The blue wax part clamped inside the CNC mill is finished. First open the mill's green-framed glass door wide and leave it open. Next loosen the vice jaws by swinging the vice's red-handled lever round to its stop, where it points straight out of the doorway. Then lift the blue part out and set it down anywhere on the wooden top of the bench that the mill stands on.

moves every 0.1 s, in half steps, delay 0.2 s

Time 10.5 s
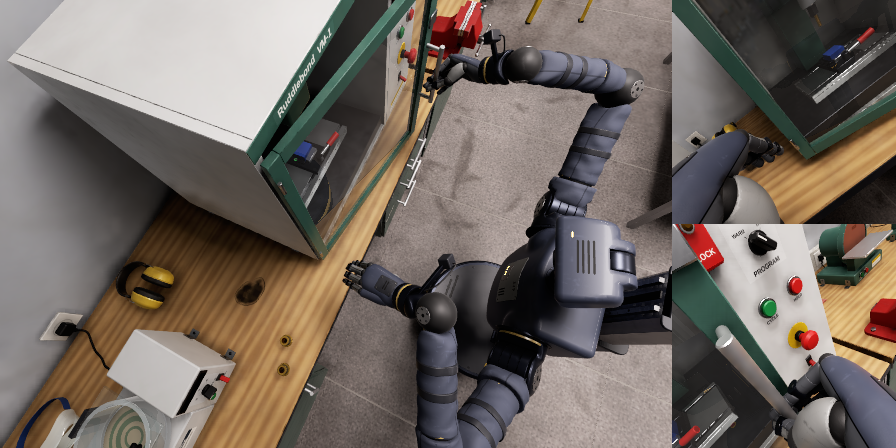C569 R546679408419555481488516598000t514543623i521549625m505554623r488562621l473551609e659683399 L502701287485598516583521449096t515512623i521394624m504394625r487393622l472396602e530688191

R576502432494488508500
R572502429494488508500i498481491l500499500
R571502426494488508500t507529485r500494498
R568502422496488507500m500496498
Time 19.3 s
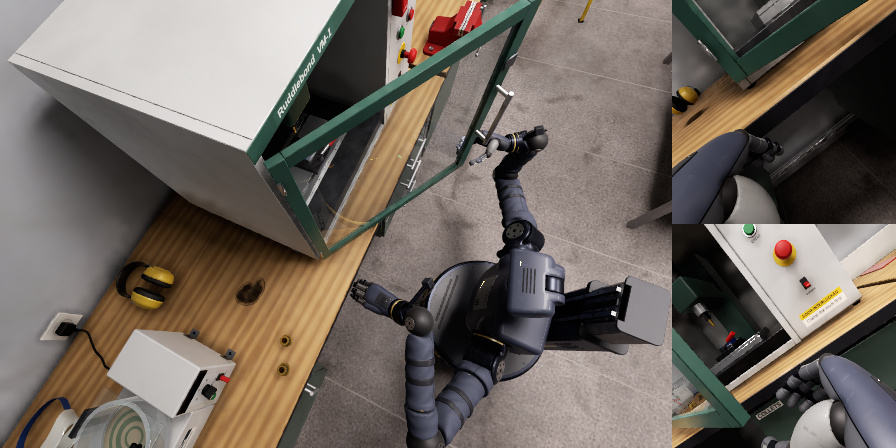C569 R582745394421517441439482577039t515520624i521574626m504574626r487575622l472577609e642822415 L503765288485598516583521449096t515512623i521394624m504394625r487393622l472396602e530751191

R500544500e500544500 L500544500e500542498
R500542500e500542500 L500542500e500542498
R500540500e500540500 L500540500e500542500
R500540500e500540500 L500540500e500542500
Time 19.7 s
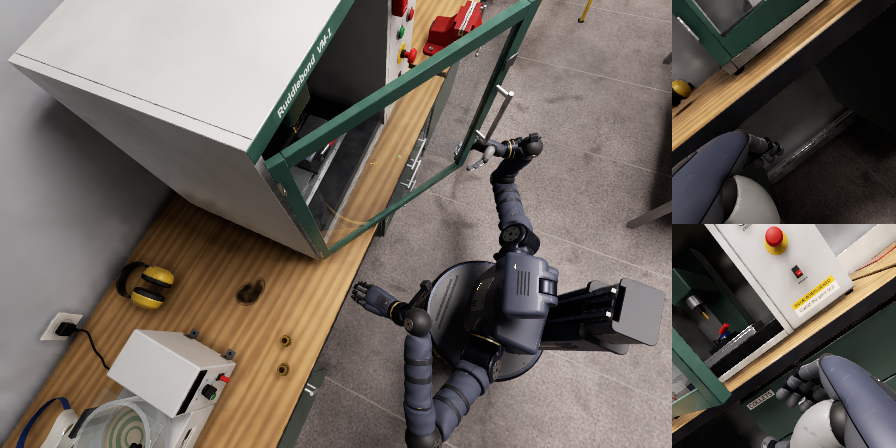C569 R582754394421517441439482577039t515520624i521574626m504574626r487575622l472577609e642831414 L503774288485598516583521449096t515512623i521394624m504394625r487393622l472396602e530760191

R500542500e500542500 L500542500e502542500
R500542500e500542500 L502542500e501544498
R500542500e500542500 L502542500e500544500
R500540500e502540500 L500542500e500544500
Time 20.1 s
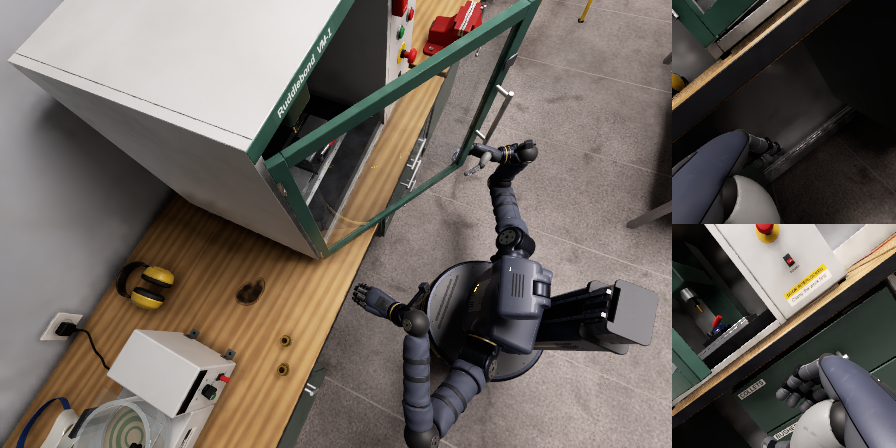C569 R582762394421517441439482577039t515520624i521574626m504574626r487575622l472577609e642839415 L503782288485598516583521449096t515512623i521394624m504394625r487393622l472396602e530769191

R500540500e502540501 L500540500e500542500
R502538500e502538501 L500536500e502540500
R502532500e505532503 L500532500e502538501
R500524498e505524503 L500526500e500532502
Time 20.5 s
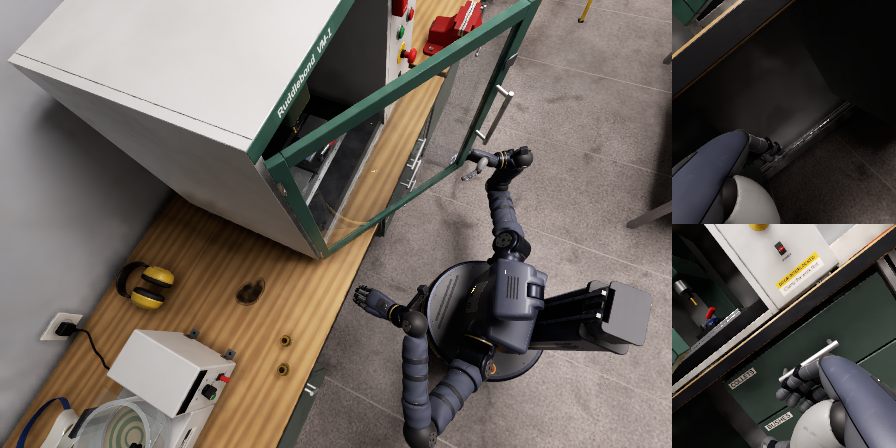C569 R582771394421517441439482577039t515520624i521574626m504574626r487575622l472577609e642848415 L503791288485598516583521449096t515512623i521394624m504394625r487393622l472396602e530778191

R500518498e502518501 L500518500e500522500
R500512500e502512500 L500510500
Re498506499
hold
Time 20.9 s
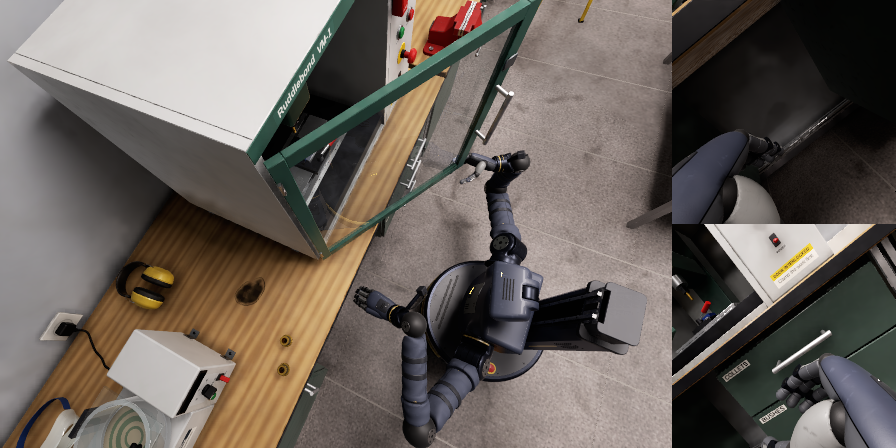C569 R582777394421516441438482577039t515520624i521574626m504574626r487575622l472577609e643854415 L503797288485598516583521449096t515512623i521394624m504394625r487393622l472396602e530785192

hold
hold
hold
E497497
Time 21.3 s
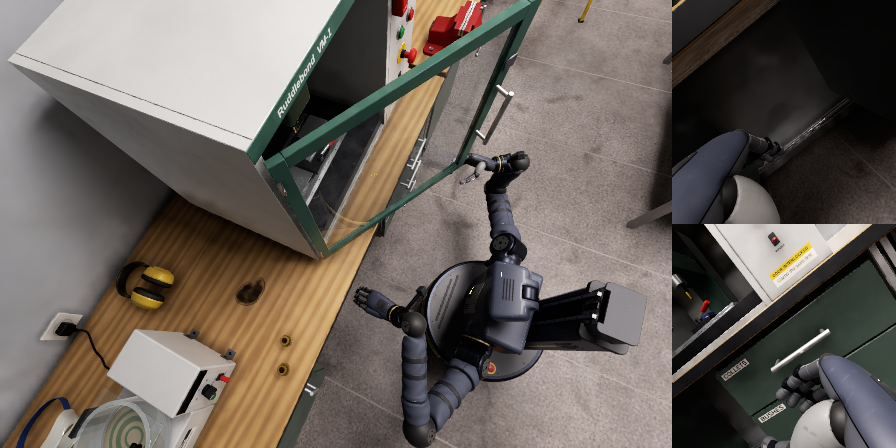C569 R582777394421517441439482577039t515520624i521574626m504574626r487575622l472577609e643854415 L503797288485598516583521449096t515512623i521394624m504394625r487393622l472396602e530785191

E482479
E456449
E429417
E412397
E413397
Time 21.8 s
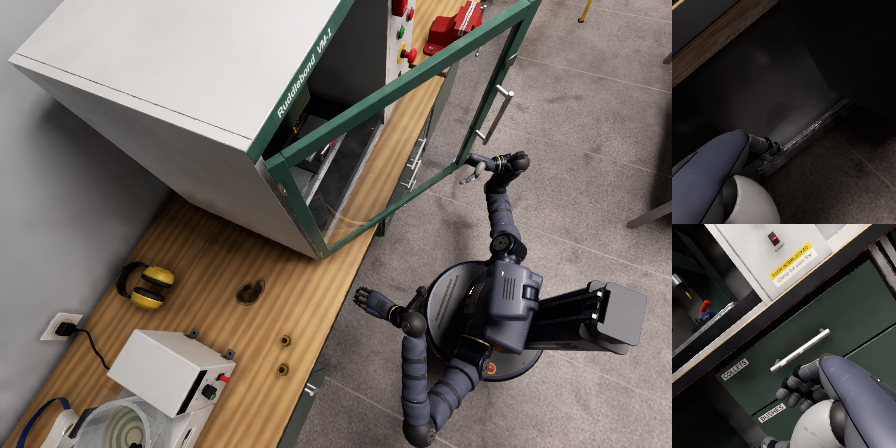C569 R582777394421517441439482577039t515520624i521574626m504574626r487575622l472577609e643854415 L503797288485598516583521449096t515512623i521394624m504394625r487393622l472396602e530785191

E431419
hold
hold
hold
